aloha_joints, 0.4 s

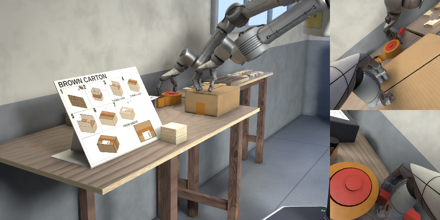R joints 53 58 -107 57 17 -3 100, 702 -520 34, 0 0 -100, 100 -7 0, 42, tips 14 22 134, 25 80 135, 6 79 135, -11 79 132. L joints 58 4 -88 86 18 -64 74, 523 -238 121, 2 -2 -100, -82 57 -3, 34, tips 15 -27 133, 25 -78 135, 7 -77 135, -12 -79 131. Torso joints 844. Base. Camera 735 1703 485, -1 -97 -24, -100 1 0
[1.010, 0.063, -1.535, 1.496, 0.318, -1.125, 1.298, 0.33, 0.015, -0.027, 0.133, 0.025, -0.078, 0.135, 0.007, -0.077, 0.135, -0.012, -0.079, 0.131, 0.919, 1.007, -1.863, 0.989, 0.292, -0.059, 1.744, 0.40, 0.014, 0.022, 0.134, 0.025, 0.080, 0.135, 0.006, 0.079, 0.135, -0.011, 0.079, 0.132, 0.844, 0.000, 0.000, 0.000]

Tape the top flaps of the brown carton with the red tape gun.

[1.006, 0.062, -1.540, 1.487, 0.316, -1.118, 1.298, 0.37, 0.014, -0.025, 0.134, 0.025, -0.078, 0.135, 0.007, -0.078, 0.135, -0.012, -0.079, 0.132, 0.920, 1.006, -1.865, 0.988, 0.293, -0.058, 1.744, 0.28, 0.015, 0.028, 0.134, 0.025, 0.073, 0.135, 0.006, 0.071, 0.135, -0.011, 0.069, 0.132, 0.844, 0.000, 0.000, 0.000]
